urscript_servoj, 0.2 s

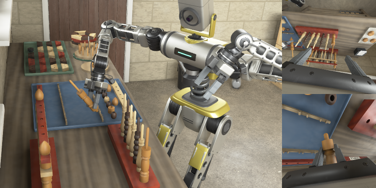R joints 65 86 -87 127 64 -51 46, 382 -309 99, 39 16 -90, -8 99 14, 32. L joints -16 100 52 122 117 -81 4, 367 274 395, 41 -34 -85, 64 77 0, 110. Torso joints 394. Base. Camera 1392 913 918, -67 -61 -43, -69 72 6
servoj([1.1347, 1.5025, -1.5126, 2.2248, 1.1118, -0.8884, 0.8007]) # right
rq_move(180) # right
servoj([-0.2840, 1.7505, 0.9001, 2.1230, 2.0344, -1.4155, 0.0615]) # left
rq_move(0) # left
set_torso([0.394])
set_base([0.000, 0.000, 0.0000])

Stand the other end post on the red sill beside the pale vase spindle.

servoj([1.1954, 1.4086, -1.6770, 2.3194, 0.7004, -0.7696, 1.0274]) # right
rq_move(255) # right
servoj([-0.2842, 1.7475, 0.8993, 2.1259, 2.0323, -1.4147, 0.0620]) # left
set_torso([0.395])
set_base([0.000, 0.000, -0.0001])
